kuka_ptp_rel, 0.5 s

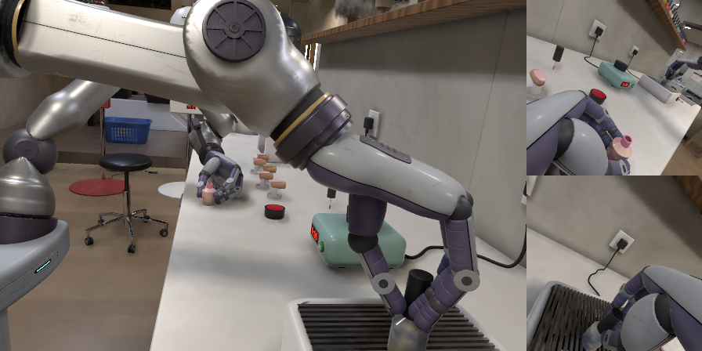R joints -5 46 54 -40 34 26, 771 -294 129, 23 -3 -97, 97 -10 23, 9, tips 16 37 136, 24 70 138, 5 54 137, -12 56 134. L joints 27 28 104 65 59 -61, 451 222 23, -14 -88 -44, -99 16 0, 24, tips 17 -30 137, 24 -69 138, 5 -71 137, -11 -28 71. Camera 679 -611 303, -13 96 -26, 98 16 8

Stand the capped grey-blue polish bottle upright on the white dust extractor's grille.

R: PTP_REL {A1 -1.57, A2 0.75, A3 -8.67, A4 4.78, A5 7.21, A6 -5.84}
R: GRIP(39.5)
R: SET_thumb({thumb_x -0.2, thumb_y -16.5, thumb_z 0.3})
R: SET_index({index_x 1.4, index_y 15.9, index_z 0.4})
R: SET_middle({middle_x 0.0, middle_y 20.8, middle_z 0.1})
R: SET_ring({ring_x -2.1, ring_y 22.6, ring_z 0.0})
L: GRIP(8.8)
